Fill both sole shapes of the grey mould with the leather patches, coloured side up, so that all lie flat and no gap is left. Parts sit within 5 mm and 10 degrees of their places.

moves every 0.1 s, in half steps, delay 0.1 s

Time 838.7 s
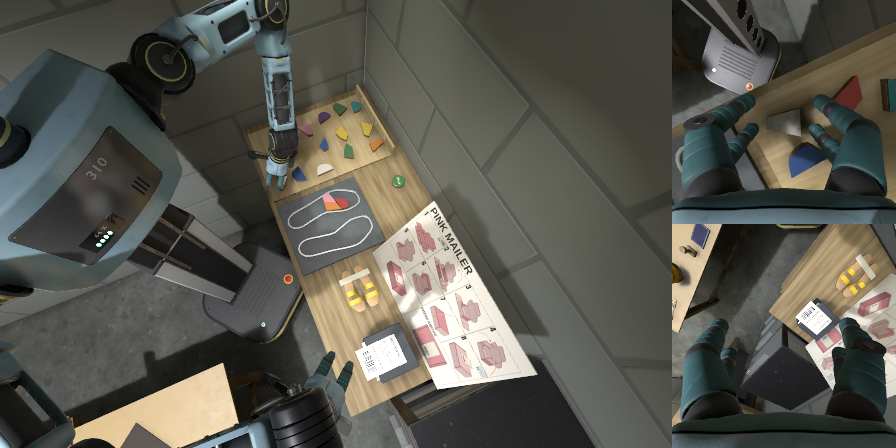C569 R483654227500600500544500590112t519434631i519566631m481566631r481434631e410610205 L432729380466594501503500600059t519538631i519463631m481462631r481538631e449609416

L498528499
L498530499t500494500i500505500m500505500r500495500
L498526499t500490500
L496518498t500495500i500505500m500505500r500495500
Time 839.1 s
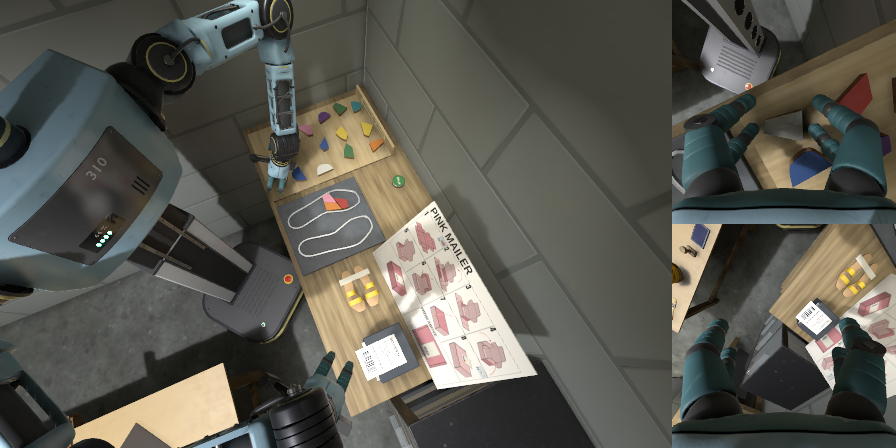C569 R483654227500600500544500590112t519434631i519566631m481566631r481434631e410610205 L432734380466594501503500600055t519535631i519464631m481464631r481536631e451613414

Lt500495500i500505500m500505500r500495500
L497502501i500505500m500505500r500495500
Lm500505500r500495500
Lt500498499i500503500m500504499
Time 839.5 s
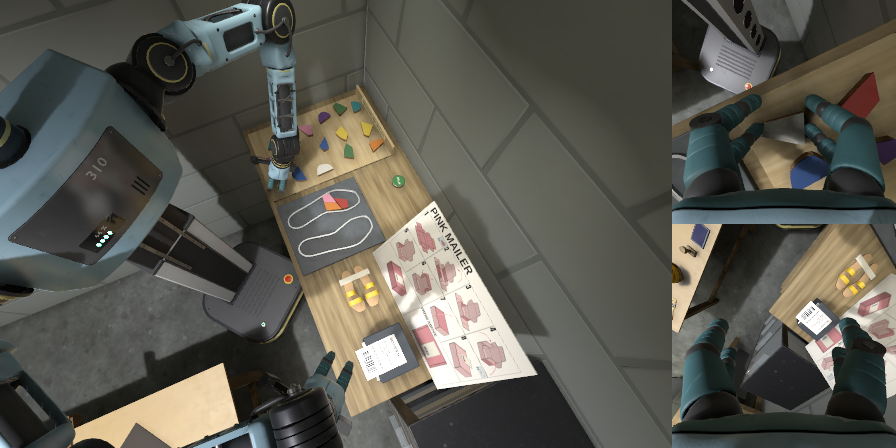C569 R483654227500600500544500590112t519434631i519566631m481566631r481434631e410610205 L432735380466594501503500600043t519529631i519470631m481468631r481532631e452615413

L498500499t500497499i500503500m500505499r500496500
L498496499
L498478499
L504458493500496500500
L533440472501482498500t500502501i500499500m500504500
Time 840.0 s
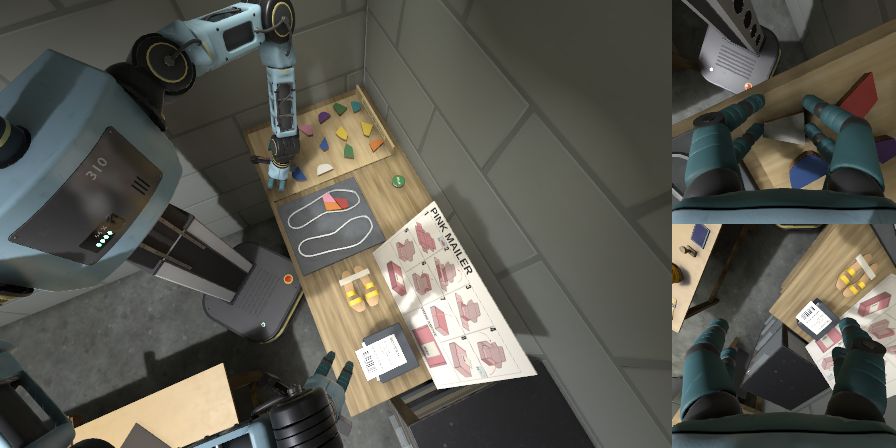C569 R483654227500600500544500590112t519434631i519566631m481566631r481434631e410610205 L432734380466594501503500600037t519526630i519473631m481469631r481532631e452614413

L570434447501466498500r500495500
L603448424499452497500m500505500r500494499
L621468411498442499500
L624492410500440500500m500506500r500493500e544522465
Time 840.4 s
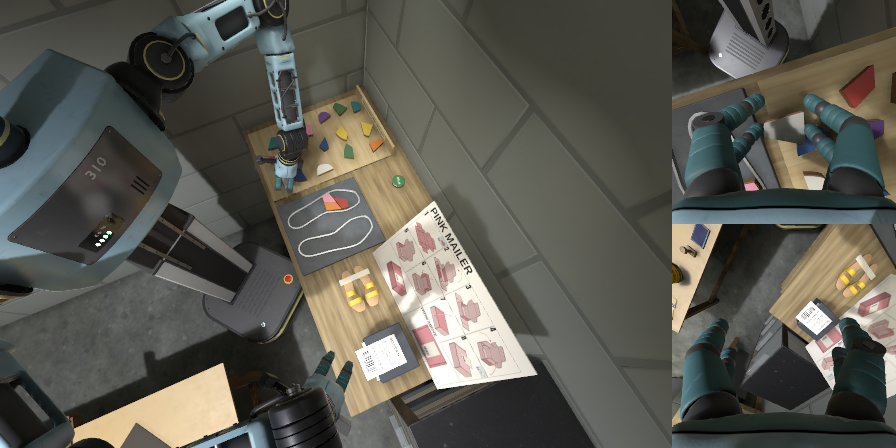C569 R483654227500600500544500590112t519434631i519566631m481566631r481434631e410610205 L442724373467594496486500599040t519528631i519472631m481469631r481531631e450608416

L616508417499444502500m500507499r500493499
L589524437499458502500r500492499
L558534456498472499500m500508499
L529532477m500509499r500491499
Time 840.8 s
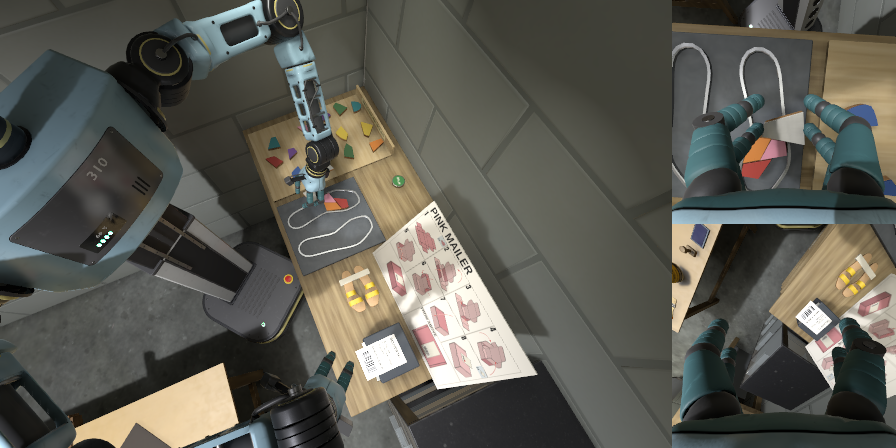C569 R484654226500600500544500590112t519434631i519566631m481566631r481434631e410610205 L463725358469594485454499589040t519528631i519472631m481469632r481531632e458613409

L509522491499494497500
Lm500510498r500490498
hold
L498500499m500511498
